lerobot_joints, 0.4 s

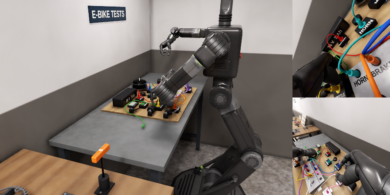R joints 86 78 -86 79 136 -73 -25, 429 -400 1113, -29 50 -82, 86 50 0, 12, tips 15 28 124, 15 66 125, 6 43 74, -10 40 66, -21 39 59. L joints 44 7 -84 96 4 -105 76, 387 -13 852, 1 29 -96, -100 -5 -2, 0, tips 14 -36 124, 16 -56 125, 7 -45 63, -10 -42 56, -22 -42 51. Torso joints 388. Base. Camera -79 1299 1421, 35 -87 -35, -93 -37 -2
{"right_j1.pos": 86.1, "right_j2.pos": 78.1, "right_j3.pos": -85.8, "right_j4.pos": 78.6, "right_j5.pos": 136.0, "right_j6.pos": -72.9, "right_j7.pos": -25.3, "right_grip.pos": 13, "right_thumb_x.pos": 15.3, "right_thumb_y.pos": 27.6, "right_thumb_z.pos": 123.8, "right_index_x.pos": 15.4, "right_index_y.pos": 66.4, "right_index_z.pos": 125.1, "right_middle_x.pos": 6.4, "right_middle_y.pos": 43.3, "right_middle_z.pos": 74.0, "right_ring_x.pos": -10.0, "right_ring_y.pos": 40.4, "right_ring_z.pos": 66.2, "right_little_x.pos": -21.3, "right_little_y.pos": 39.3, "right_little_z.pos": 59.5, "left_j1.pos": 44.2, "left_j2.pos": 6.9, "left_j3.pos": -83.8, "left_j4.pos": 96.1, "left_j5.pos": 4.3, "left_j6.pos": -104.7, "left_j7.pos": 75.8, "left_grip.pos": 0, "left_thumb_x.pos": 14.2, "left_thumb_y.pos": -36.4, "left_thumb_z.pos": 123.8, "left_index_x.pos": 16.1, "left_index_y.pos": -56.3, "left_index_z.pos": 124.8, "left_middle_x.pos": 6.6, "left_middle_y.pos": -45.1, "left_middle_z.pos": 63.1, "left_ring_x.pos": -10.4, "left_ring_y.pos": -41.9, "left_ring_z.pos": 56.3, "left_little_x.pos": -21.9, "left_little_y.pos": -42.0, "left_little_z.pos": 51.2, "t1.pos": 388.3, "forward.pos": 0.0, "left.pos": 0.0, "turn_left.pos": 0.0}

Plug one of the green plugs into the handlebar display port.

{"right_j1.pos": 86.1, "right_j2.pos": 78.1, "right_j3.pos": -85.8, "right_j4.pos": 78.6, "right_j5.pos": 135.9, "right_j6.pos": -72.8, "right_j7.pos": -25.2, "right_grip.pos": 13, "right_thumb_x.pos": 15.4, "right_thumb_y.pos": 27.5, "right_thumb_z.pos": 123.8, "right_index_x.pos": 15.3, "right_index_y.pos": 66.6, "right_index_z.pos": 125.1, "right_middle_x.pos": 6.3, "right_middle_y.pos": 43.3, "right_middle_z.pos": 74.1, "right_ring_x.pos": -10.1, "right_ring_y.pos": 40.5, "right_ring_z.pos": 65.7, "right_little_x.pos": -20.8, "right_little_y.pos": 39.5, "right_little_z.pos": 59.5, "left_j1.pos": 48.1, "left_j2.pos": 11.1, "left_j3.pos": -78.4, "left_j4.pos": 105.3, "left_j5.pos": 9.5, "left_j6.pos": -106.8, "left_j7.pos": 71.4, "left_grip.pos": 0, "left_thumb_x.pos": 19.2, "left_thumb_y.pos": -65.3, "left_thumb_z.pos": 110.4, "left_index_x.pos": 22.0, "left_index_y.pos": -28.4, "left_index_z.pos": 110.3, "left_middle_x.pos": 6.6, "left_middle_y.pos": -45.0, "left_middle_z.pos": 62.9, "left_ring_x.pos": -10.6, "left_ring_y.pos": -42.2, "left_ring_z.pos": 56.1, "left_little_x.pos": -21.3, "left_little_y.pos": -41.2, "left_little_z.pos": 51.3, "t1.pos": 388.6, "forward.pos": 0.0, "left.pos": 0.0, "turn_left.pos": 0.0}
